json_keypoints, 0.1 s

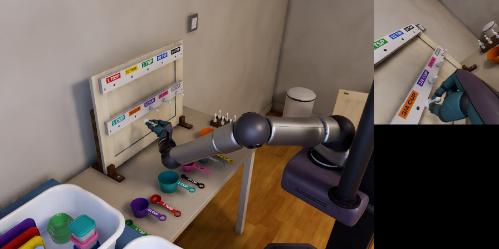R 673 295 213, 99 15 0, 15 -99 0, 0, tips 15 37 125, 16 55 126, 7 44 67, -10 41 60, -22 41 54. Base. Camera -231 987 904, 60 -60 -52, -70 -71 1
{"arm": {"points": [554.7, 277.4, 213.6, 671.9, 304.8, 213.1, 674.8, 285.0, 213.2], "thumb": [15.0, 37.0, 124.6], "index": [16.3, 54.8, 125.6], "middle": [6.7, 44.1, 67.4], "ring": [-10.2, 41.3, 60.2], "little": [-21.6, 40.6, 54.4]}, "base": [0.0, 0.0, 0.000]}

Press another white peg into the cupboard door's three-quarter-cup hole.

{"arm": {"points": [581.4, 280.6, 214.7, 698.4, 308.9, 212.8, 701.5, 289.1, 212.8], "thumb": [16.2, 42.3, 122.9], "index": [17.5, 49.2, 123.6], "middle": [6.6, 43.9, 66.6], "ring": [-10.3, 41.4, 60.3], "little": [-21.0, 40.7, 54.2]}, "base": [0.2, 0.0, 0.000]}
